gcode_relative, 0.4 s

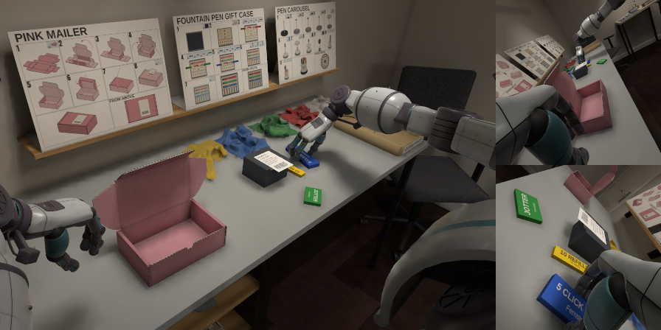R 812 -616 24, 25 -7 -97, 26 97 0, 46, tips 21 22 153, 30 89 155, 6 89 154. L 691 305 180, 6 -16 -98, -29 94 -17, 24, tips 21 -36 153, 30 -80 154, 6 -81 154. Base. Camera 109 525 763, 55 -65 -52, -72 -69 10

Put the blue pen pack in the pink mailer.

T1 G91 G1 X-18.4 Y10.5 Z70.3 A0.0 B0.1 C-0.3 S29.2
T2 G91 G1 X0.0 Y0.0 Z0.0 A0.0 B0.0 C0.0 S24.2
